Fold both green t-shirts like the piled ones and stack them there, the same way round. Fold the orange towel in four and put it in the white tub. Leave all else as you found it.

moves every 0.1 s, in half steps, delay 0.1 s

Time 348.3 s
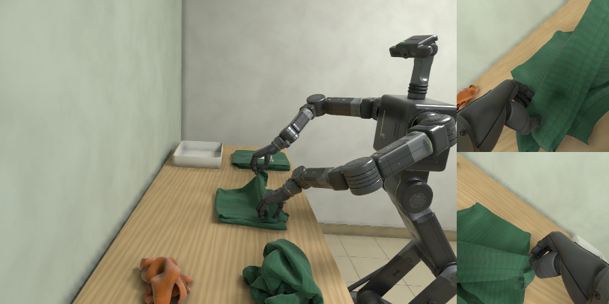C516 R543635627488599494401488505000t514549620i518558625m503556624r487552621l472554609e618563689 L550660569496600508599505486035t515476624i521427625m504425625r488425622l472423609e605585493

L501498498
hold
Lt500498500i500502500m500502500r500503500l500503500
Lt500494500m500501500r500506500l500505500
Lt501485497i500507499m500503499
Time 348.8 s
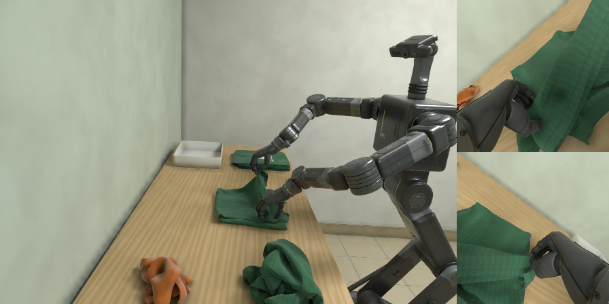C516 R543635627488599494401488505000t514549620i518558625m503556624r487552621l472554609e618563689 L550660569496600508599505486041t515481624i521425625m504425625r488425622l472423609e605585493

Lt502478495i500511498m500505499r500504500l500504500
Lt502478493i499512497m500507498r500503500l500503500
Lt502481494i499511498m500508499r500503500l500504500
Lt501487495i499509498m500507499r500504500l500504500
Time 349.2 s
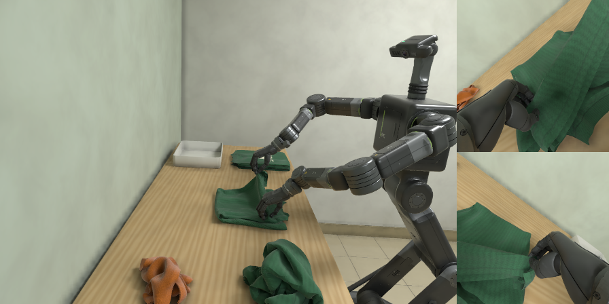C516 R543635627488599494401488505000t514549620i518558625m503556624r487552621l472554609e618563689 L550660569496600508599505486013t517461620i521435623m504430624r488431622l472428609e605585492

Lt500492498i500507499m500506500r500504500l500505500
Lt501490496i500510497m500506499r500505500l501505500
L500496500t501490496r500505500l501505500
Lt501486494i500513496m500506499r500505500l500504500
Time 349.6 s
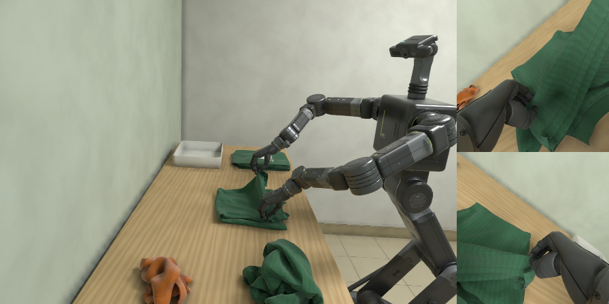C516 R543635627488599494401488505000t514549620i518558625m503556624r487552621l472554609e618563689 L550660569496600508599505486000t517453619i520439623m504438623r488436622l472435609e605585492

Lt501485493i500514496l500503500
Lm501505499l500502500
Lt502480490i499518494m501507498r500503500l500503500
Lt502479488i499518493
L501498498t502478488i499519493m500508497r500503500l500503500
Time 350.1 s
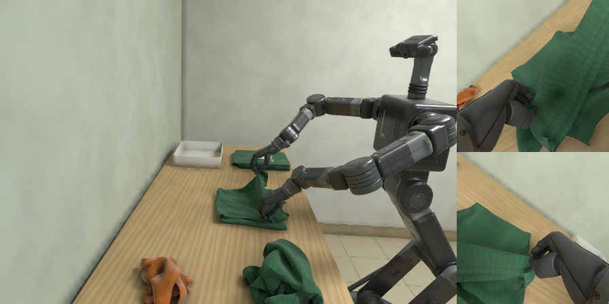C516 R543635627488599494401488505000t514549620i518558625m503556624r487552621l472554609e618563689 L550660569496600508599505486000t518453619i521439624m504441624r488441622l472439609e605585493

Lt502477487i499520492r500503500
Lm500508497l500502500
Li498521492m501508497
Lt502477487m501508497
Lm501508497r500501500l500501500
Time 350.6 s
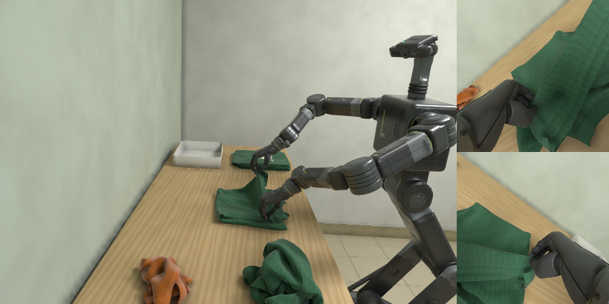C516 R543635627488599494401488505000t514549620i518558625m503556624r487552621l472554609e618563689 L549660569496600508599505486000t517452620i520439625m504442624r488444622l472442609e605585493

Lt503476486i500522491m500509496
Lr500502500l500502500
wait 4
L498488499
L496478499e492480499
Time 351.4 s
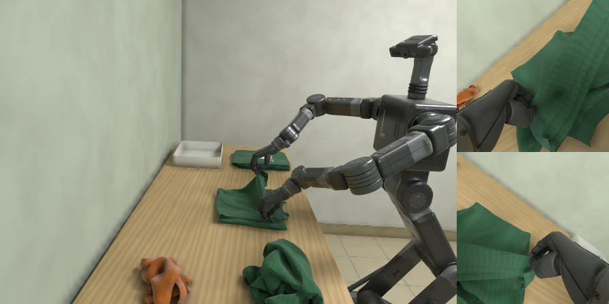C516 R543635627488599494401488505000t514549620i518558625m503556624r487552621l472554609e618563689 L549660569496600508599505486000t516452620i517439625m504443624r488446622l472445609e605585493

L494474498e492480497
L495474496
L494474498
R501496498 L494472498
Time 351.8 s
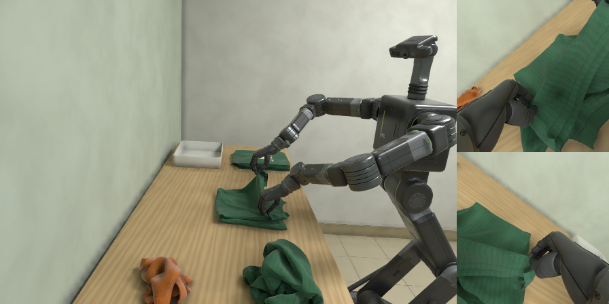C516 R543635627488599494401488505000t514549620i518558625m503556624r487552621l472554609e618563689 L548655568496600508599505486000t516452620i517439625m504443624r488446622l472445609e604582492

R496490499 L485464499499498502500
R489484500 L475454498501496504500
R487480500 L470450500501494504500
R487480500 L468450500501494504500
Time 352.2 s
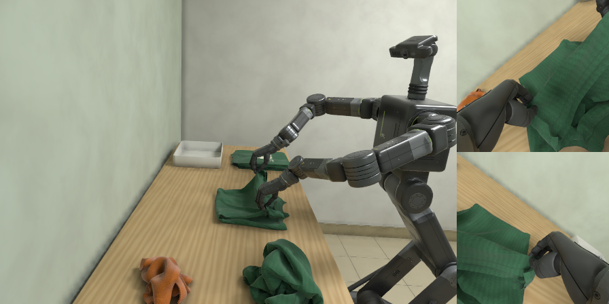C516 R541633627488599494401488505000t514549620i518558625m503556624r487552621l472554609e618562689 L545648568494600508599507488000t516452620i517439625m504443624r488447622l472445609e603579492

R487478500 L470450500501494504500e488470511
R487478500 L469450498500494506500
R487478500 L469450498500494506500
R489482500 L473454497501494504500
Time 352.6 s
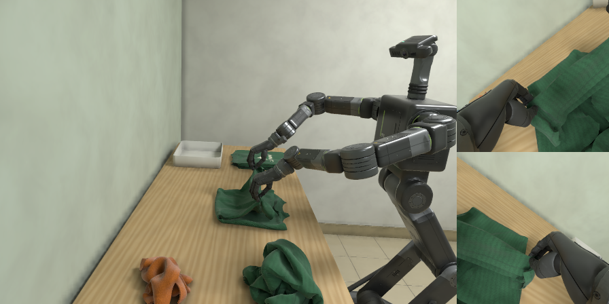C516 R538629627488599494401488505000t514549620i518558625m503556624r487552621l472554609e617560688 L538638568490599508599510492000t516452620i517439625m504443624r488447622l472445609e601573493

R494488500 L484468498
R498494499
Re497494497
L503498499
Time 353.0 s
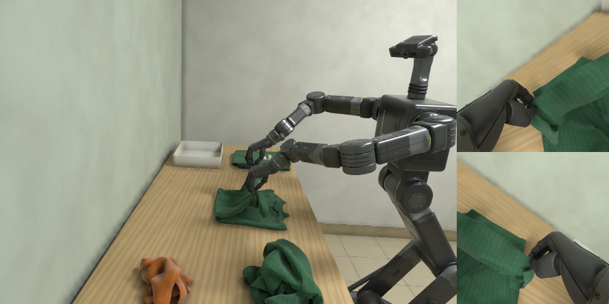C516 R536627628488599494401488505000t514549620i518558625m503556624r487552621l472554609e617559687 L533632568488599508599512495000t516452620i517439625m504443624r488447622l472445609e600571494

hold
hold
hold
R503498499
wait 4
R490482499499500502500 L490486499501500503500
